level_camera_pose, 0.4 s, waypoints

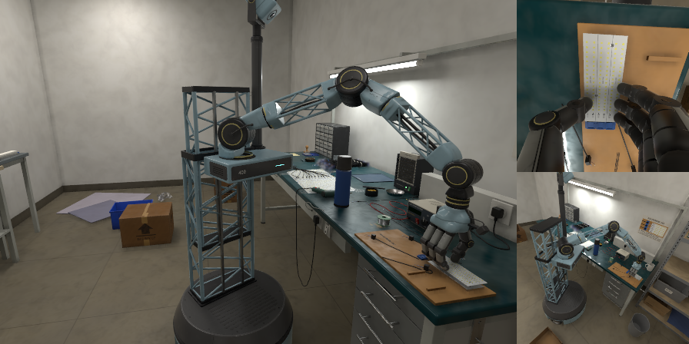R 600 494 836, 0 100 1, -98 0 -19, 37, tips 0 -30 175, 30 32 178, 0 30 178, -30 32 178. Base. Camera 548, 0 25 97, 100 0 0
R650624459500600501402500481037t500500500i500500500m500500500r500500500 B500500500

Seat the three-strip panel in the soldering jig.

R650623459500600501402500481022t500511497i500493498m500496499r500493498
